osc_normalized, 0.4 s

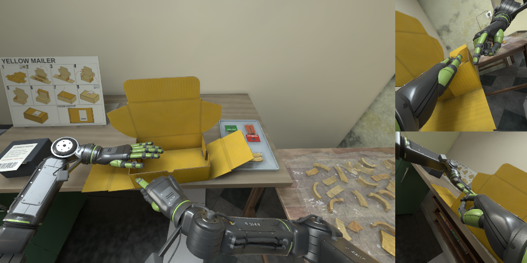R 360 114 886, 42 38 -82, 64 52 57, 0, tips 33 78 94, 29 110 122, 5 40 64, -9 37 59, -22 38 54. L 454 175 874, -9 -53 -85, -19 84 -50, 30, tips 58 -103 74, 26 -143 97, 4 -153 102, -17 -145 97, -41 -128 78. Base. Head -3 41. Camera 104 -3 1355, 75 -4 -66, -5 -100 0

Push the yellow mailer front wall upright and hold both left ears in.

[0.000, 0.000, 0.000, 0.000, 0.000, 0.000, 1.00, 0.000, 0.000, 0.000, 0.000, 0.000, 0.000, 0.000, 0.000, 0.000, 0.000, 0.000, 0.000, 0.000, 0.000, 0.000, 0.003, -0.026, 0.004, 0.006, 0.006, 0.059, 0.36, 0.000, 0.000, 0.000, 0.000, 0.000, 0.000, 0.000, 0.000, 0.000, 0.000, 0.000, 0.000, 0.000, 0.002, 0.007, 0.000, 0.000, 0.000, 0.000, 0.000]
